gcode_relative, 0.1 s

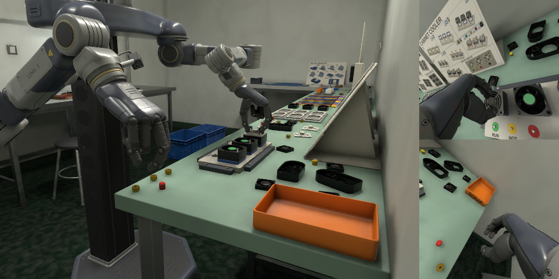R 450 -415 100, 0 0 -100, 100 0 0, 23, tips 15 28 124, 24 66 126, 6 66 125, -10 40 66, -22 39 59. L 486 56 68, 0 0 -100, -91 -41 0, 27, tips 15 -26 124, 24 -68 125, 6 -66 125, -10 -41 63, -22 -40 56. Base. Camera 775 -791 267, -45 85 -26, 88 47 0

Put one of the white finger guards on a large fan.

T1 G91 G1 X0.0 Y0.0 Z0.0 A0.0 B0.0 C0.0 S23.4
T2 G91 G1 X0.8 Y2.3 Z8.8 A0.0 B0.0 C0.0 S35.0
T2 M100 (thumb) -0.2 -0.9 0.0
T2 M100 (index) 0.0 1.2 0.0
T2 M100 (ring) 0.1 -0.1 1.3
